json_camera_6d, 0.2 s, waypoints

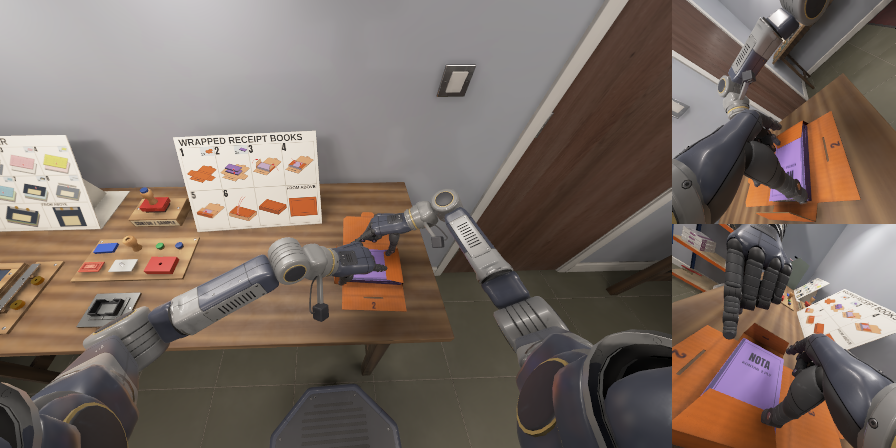R 105 71 720, -33 66 68, -94 -27 -19, 67, tips 16 -8 122, 15 103 125, 6 44 74, -10 40 66, -22 40 59. L 70 130 623, 23 42 88, -94 34 9, 71, tips 15 12 123, 15 -104 124, 6 -44 74, -10 -40 66, -22 -39 60. Base. Head -4 50. Camera 651, 0 -64 -77
{"right": {"position": [0.105, 0.071, 0.720], "rotation": [-0.062, 0.698, -0.713, -0.943, -0.274, -0.187], "gripper": 0.067, "thumb": [0.016, -0.008, 0.122], "index": [0.015, 0.103, 0.125], "middle": [0.006, 0.044, 0.074], "ring": [-0.010, 0.040, 0.066], "little": [-0.022, 0.040, 0.059]}, "left": {"position": [0.070, 0.130, 0.623], "rotation": [0.259, 0.843, -0.472, -0.938, 0.336, 0.086], "gripper": 0.071, "thumb": [0.015, 0.012, 0.123], "index": [0.015, -0.104, 0.124], "middle": [0.006, -0.044, 0.074], "ring": [-0.010, -0.040, 0.066], "little": [-0.022, -0.039, 0.060]}, "base": [0.000, 0.000, 0.000], "head": [-0.071, 0.872]}

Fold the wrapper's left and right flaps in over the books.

{"right": {"position": [0.104, 0.073, 0.722], "rotation": [-0.059, 0.697, -0.715, -0.938, -0.284, -0.200], "gripper": 0.066, "thumb": [0.016, -0.008, 0.123], "index": [0.015, 0.106, 0.123], "middle": [0.006, 0.044, 0.074], "ring": [-0.010, 0.040, 0.065], "little": [-0.021, 0.040, 0.059]}, "left": {"position": [0.071, 0.120, 0.628], "rotation": [0.180, 0.870, -0.460, -0.944, 0.285, 0.168], "gripper": 0.070, "thumb": [0.015, 0.011, 0.123], "index": [0.015, -0.104, 0.124], "middle": [0.006, -0.044, 0.074], "ring": [-0.010, -0.040, 0.065], "little": [-0.021, -0.039, 0.060]}, "base": [0.000, 0.000, 0.000], "head": [-0.071, 0.872]}
